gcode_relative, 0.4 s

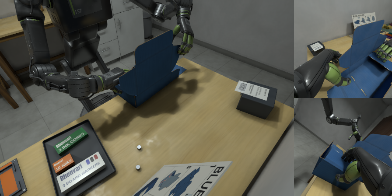R 467 -88 861, -2 50 -86, -4 86 50, 55, tips 15 11 124, 21 83 125, 4 79 124, -12 83 121, -28 86 109. L 515 177 945, -8 -57 -82, -97 25 -7, 69, tips 15 -5 124, 21 -89 126, 4 -89 125, -13 -89 121, -27 -87 110. Base. Camera 965 -391 1327, -55 47 -70, 68 73 -5

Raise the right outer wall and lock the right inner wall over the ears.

T1 G91 G1 X0.8 Y0.1 Z-5.9 A0.0 B0.0 C0.0 S56.3
T1 M100 (middle) 0.5 3.7 0.7
T2 G91 G1 X-19.7 Y-0.4 Z-0.2 A0.0 B-1.0 C0.4 S68.6
T2 M100 (index) 0.2 0.5 -1.0
